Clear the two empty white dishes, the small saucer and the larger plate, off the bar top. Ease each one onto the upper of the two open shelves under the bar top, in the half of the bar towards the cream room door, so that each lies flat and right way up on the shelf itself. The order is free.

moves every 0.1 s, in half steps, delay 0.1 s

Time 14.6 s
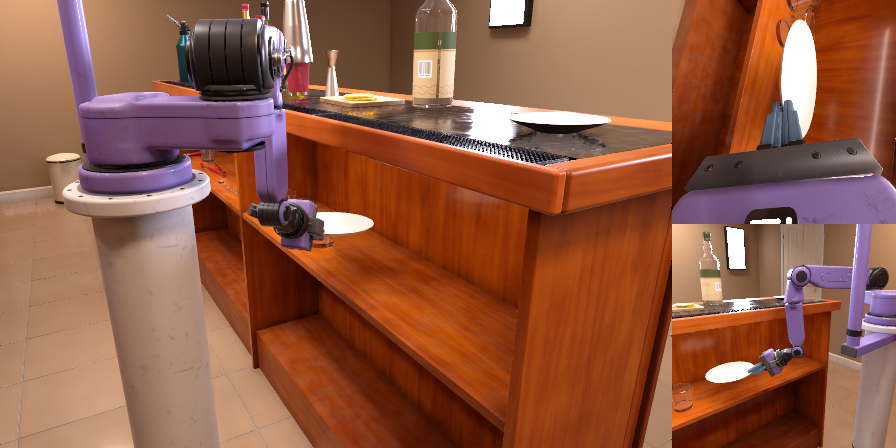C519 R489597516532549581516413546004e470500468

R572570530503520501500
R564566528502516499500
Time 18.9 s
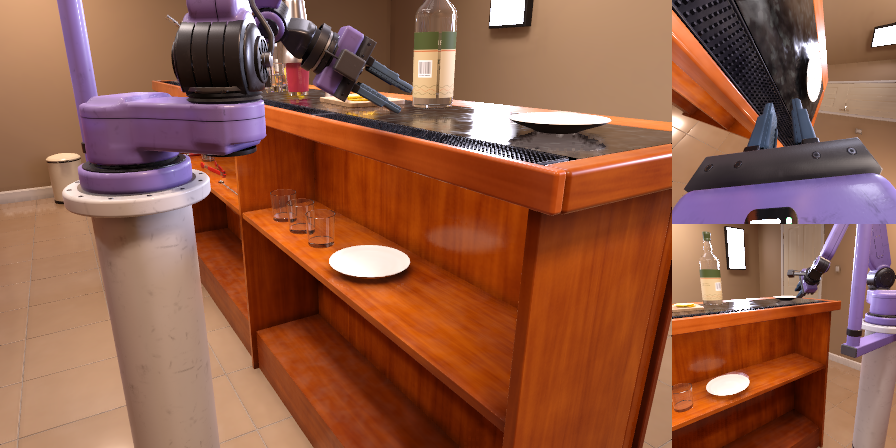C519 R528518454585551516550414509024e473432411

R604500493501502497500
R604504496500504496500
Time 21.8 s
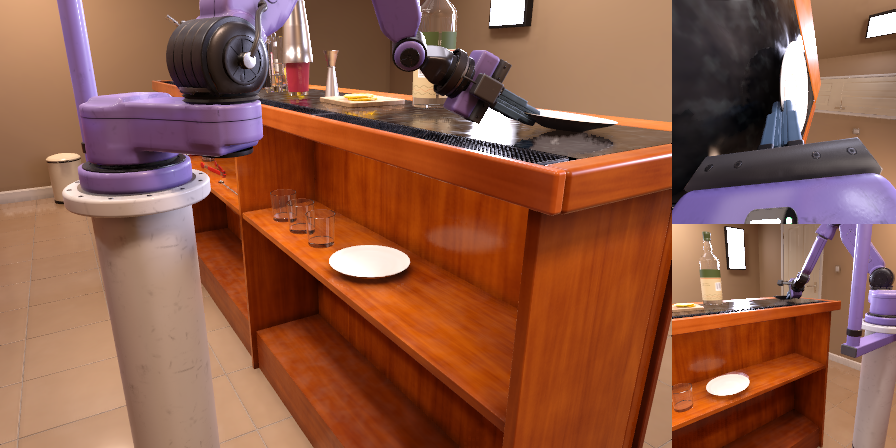C519 R576526455588546512546411506003e500444421

R500478500501500495500
R500464500501500490500
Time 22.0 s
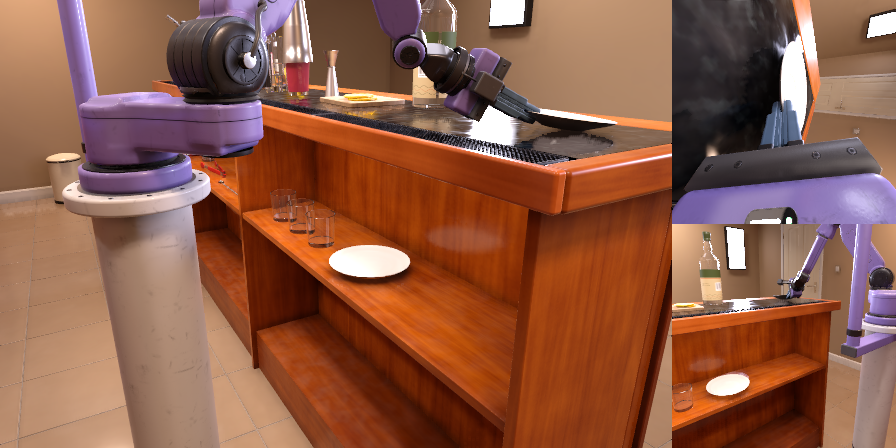C519 R576525455588546512546411506003e500444421

R500456500501500490500
R501460502501500490500
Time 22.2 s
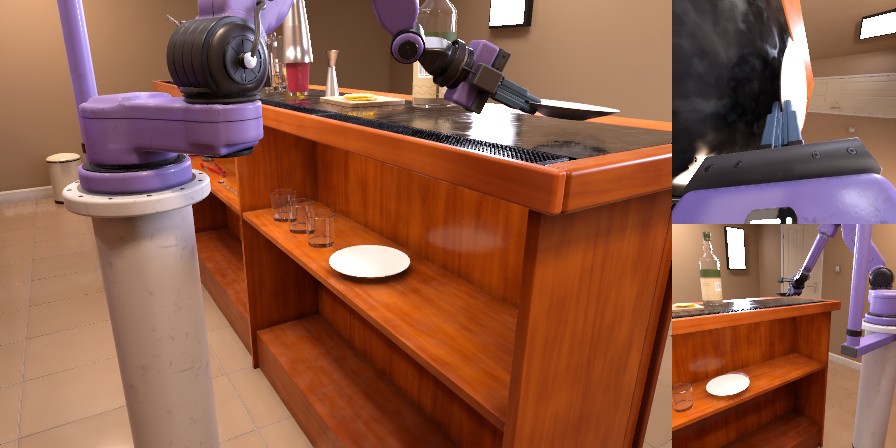C519 R576521455590543512542410505003e499442420

R503470501501500490500
hold
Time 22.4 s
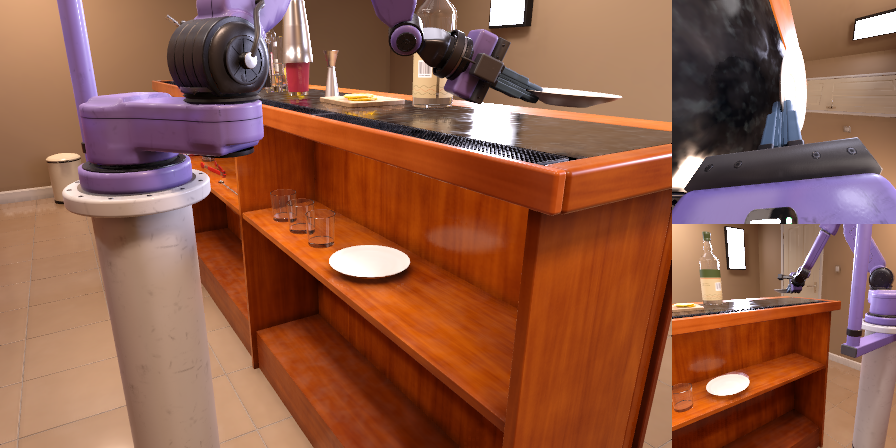C519 R576517455591540512539408505003e497441418

R500496500
hold
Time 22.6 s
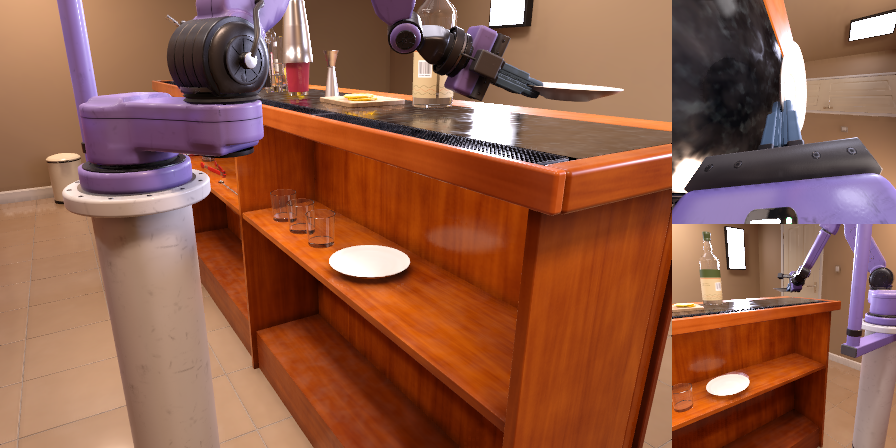C519 R576516455591538512538408505003e496440418

hold
R487496489500504500500
R469494478500512500500
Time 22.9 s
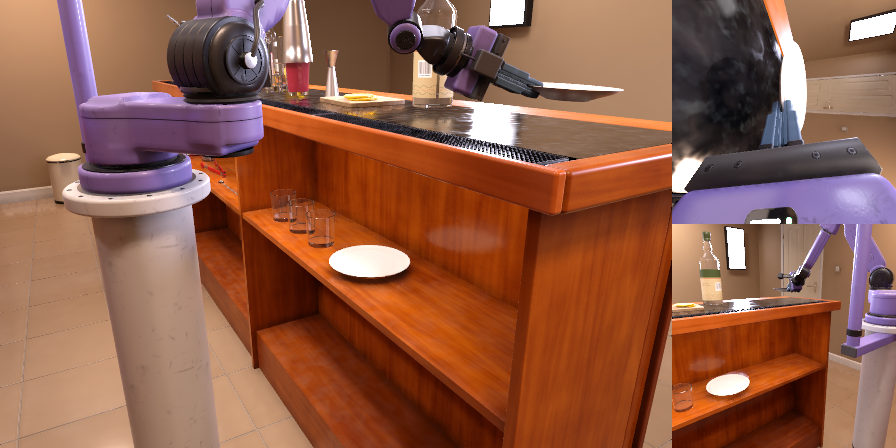C519 R576516455591539512538408504003e496440418

R447492463501520497500
R430492450501528497500
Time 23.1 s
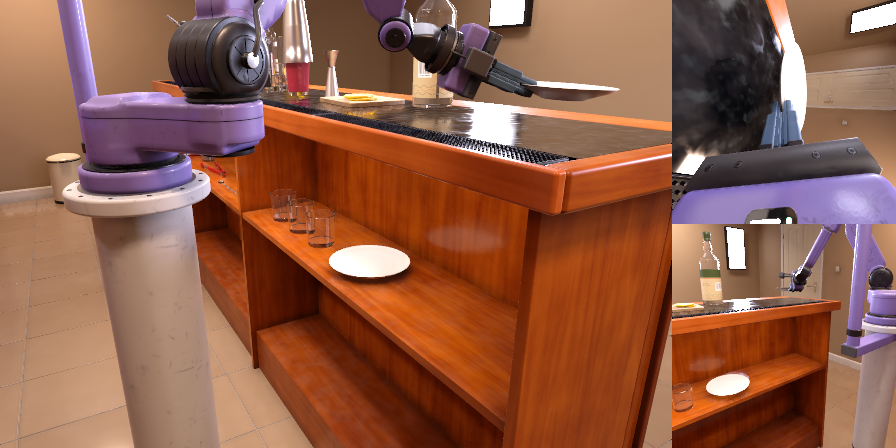C519 R572515452592539507539408502003e494439417

R418490441501532497500
R412490438499534498500
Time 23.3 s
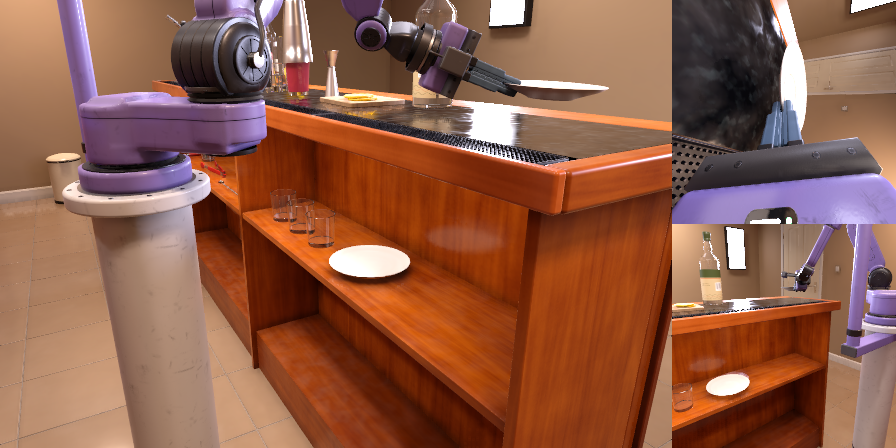C519 R563514446592538496538407497003e490437417

R409492437499536498500
R407494438500536496500e463492496
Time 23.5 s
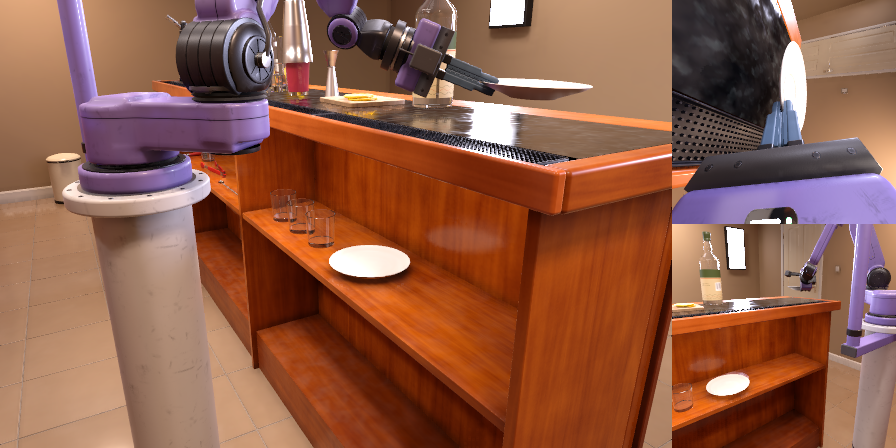C519 R553513439591538484537407493003e485435417

R405496439500536496500e464500493
R404500440498536497500e465502499
